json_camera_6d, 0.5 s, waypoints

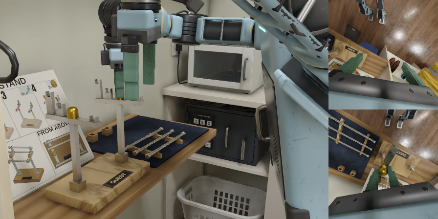R -122 -47 988, 0 96 26, 20 26 -94, 25. L -39 -42 609, -2 96 28, -17 27 -95, 110. Base. Camera 462, 2 -96 -28
{"right": {"position": [-0.122, -0.047, 0.988], "rotation": [0.979, -0.056, 0.195, 0.203, 0.258, -0.945], "gripper": 0.025}, "left": {"position": [-0.039, -0.042, 0.609], "rotation": [0.985, 0.065, -0.162, -0.173, 0.270, -0.947], "gripper": 0.110}, "base": [0.000, 0.000, 0.000]}

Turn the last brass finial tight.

{"right": {"position": [-0.122, -0.046, 0.988], "rotation": [0.671, 0.188, -0.717, -0.741, 0.173, -0.649], "gripper": 0.000}, "left": {"position": [-0.039, -0.043, 0.610], "rotation": [0.985, 0.065, -0.162, -0.173, 0.269, -0.947], "gripper": 0.110}, "base": [0.000, 0.001, 0.001]}
